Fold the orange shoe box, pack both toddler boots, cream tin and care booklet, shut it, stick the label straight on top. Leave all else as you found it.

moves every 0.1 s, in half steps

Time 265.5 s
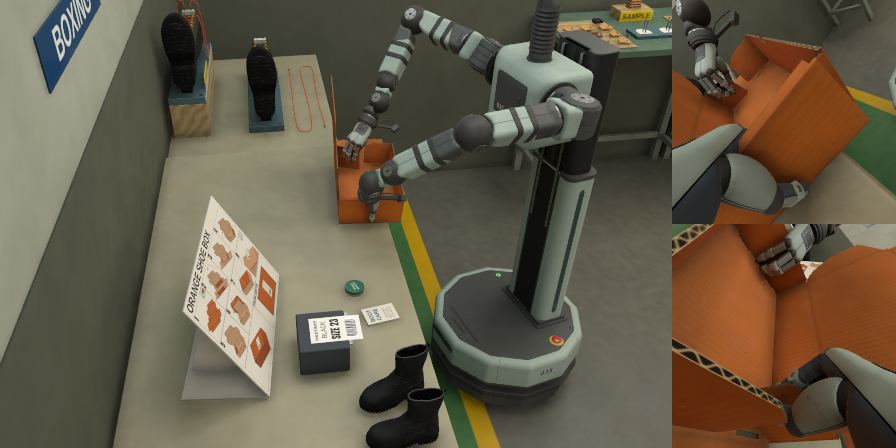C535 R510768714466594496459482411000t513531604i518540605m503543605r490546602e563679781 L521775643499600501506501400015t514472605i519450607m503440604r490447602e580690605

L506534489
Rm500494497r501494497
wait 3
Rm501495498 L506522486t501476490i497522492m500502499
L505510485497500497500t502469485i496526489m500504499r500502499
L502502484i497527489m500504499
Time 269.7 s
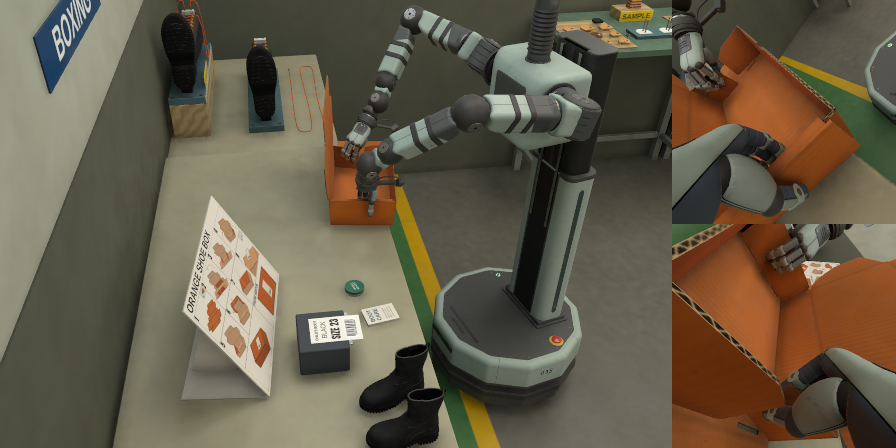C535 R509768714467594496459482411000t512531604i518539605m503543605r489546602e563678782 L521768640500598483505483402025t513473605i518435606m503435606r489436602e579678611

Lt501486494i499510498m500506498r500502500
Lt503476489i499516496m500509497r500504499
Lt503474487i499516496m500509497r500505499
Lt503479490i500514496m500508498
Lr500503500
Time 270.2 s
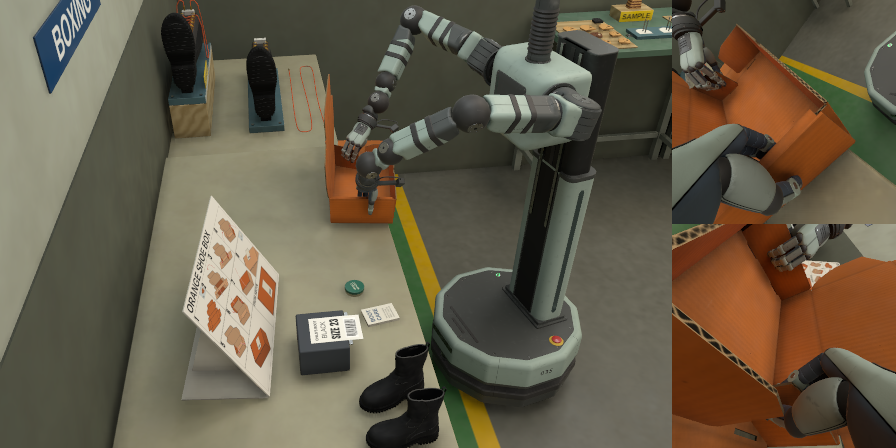C535 R509768714467594497458482411000t513531604i518540605m503542604r489544601e564679782 L521768640501598483505483402009t513464601i517443604m503441604r489440601e579678611

Lm500507498r500503500
Lt502482491i500512496m500507498r500503500
Lr500504499
Lt502483492i499512497
Rt506526488i497481490m501495496 L503498500504500499500m501506499
L503498500511500500500t502482491
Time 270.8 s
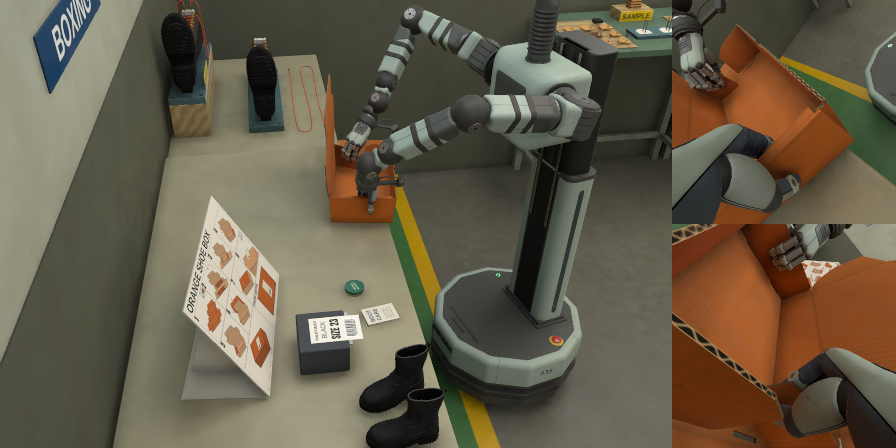C535 R509768714467594497458482411000t513531604i518540605m503542604r489544600e564679782 L521768640501599484505484401005t513463601i517446604m503444604r489442601e579679611

L503500497517500500500t502481491i500513496m500507499
Rm500493496r501497499 L503500497518500502500m500507498
L503498497520498501500i500513495m500508497
L503498497520498501500
L503498497520500501500
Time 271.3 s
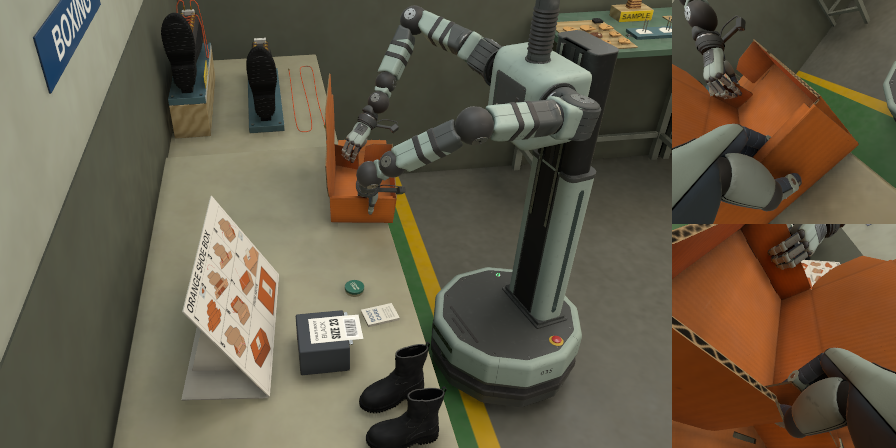C535 R509768714467594497458482411000t513530604i518540605m504542604r490543601e564679782 L521768640501600500505500400004t513462602i518446605m503444605r489442601e581684604

L503500497520500503500
L503500497520500503500
L503498497520500501500
Rm500494497 L503498497516500499500
L503498497508500500500
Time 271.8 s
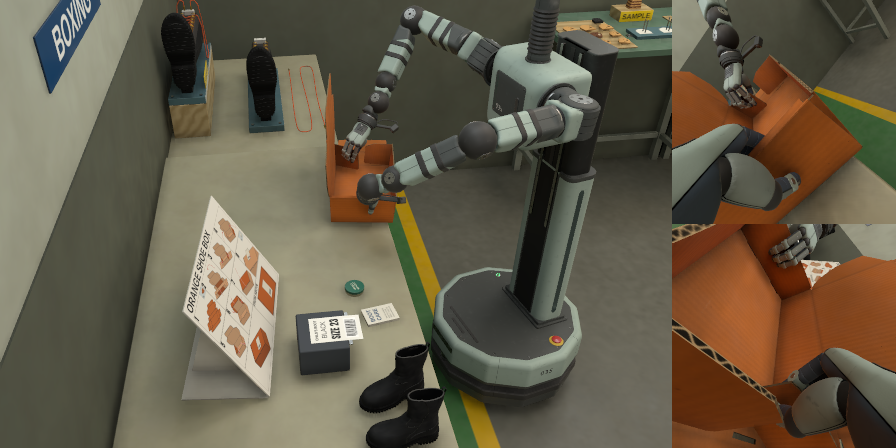C535 R509768714467594497458482411000t513530604i518540605m503542604r490543601e564679782 L521768640500599516505516401004t513461601i518446605m503444605r489442601e582691599

hold
Rm501496497 Lt501483492i499514495m500509497r501504499
hold
hold
L511498503494498500500
Rm500494497 L521498508487498501500
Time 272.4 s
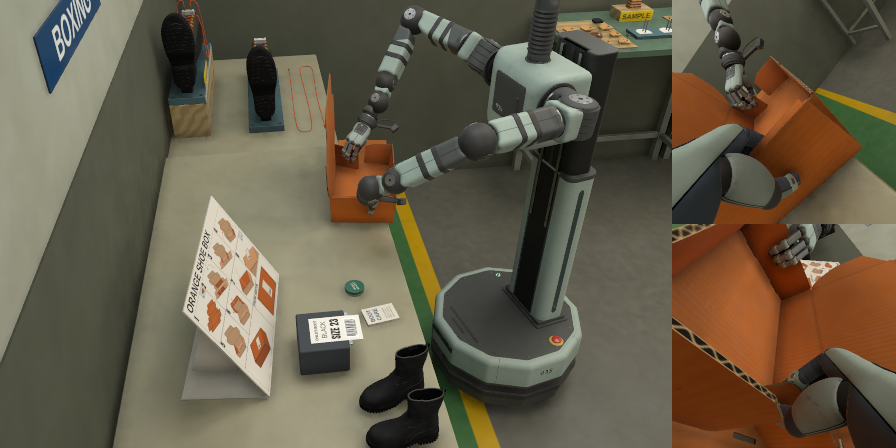C535 R509768714467594497458482411000t513531604i518540605m504542604r490543601e564679782 L521768640500599516505516401004t513461602i517446605m503444605r490442601e582690599

L524498511484498501500
L524498511484500501500e500472503
Ri497481489m501496498r500498499 L524500508484500498500e503476503
L522498506486500500500e501474507
L517500503492498500500e498482510
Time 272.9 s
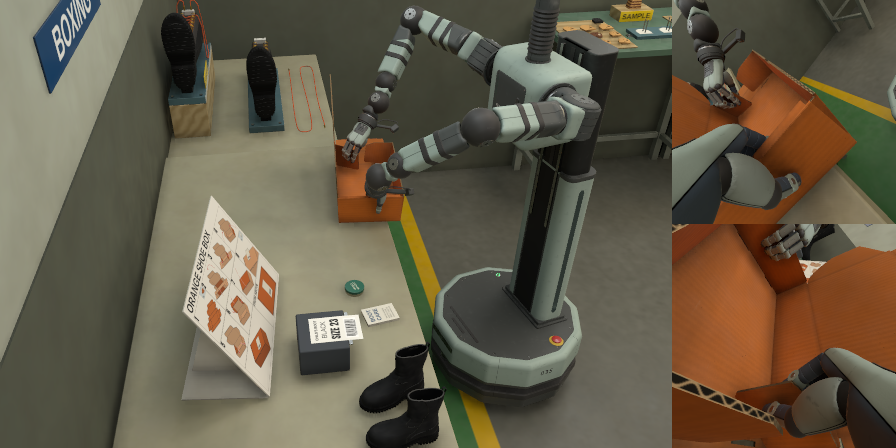C535 R510768714467594497458482411000t513531604i518540605m503542604r490543601e564679782 L527768642500600502505502400004t513462602i517446605m503445605r490443601e583681599

Li500516494m501509495r500503499e497496506
Rt505526488m501495496 L504498499500500500500
L501498499
hold
Rm500494496
L503502500t500486494i499512496m500507497r500502500
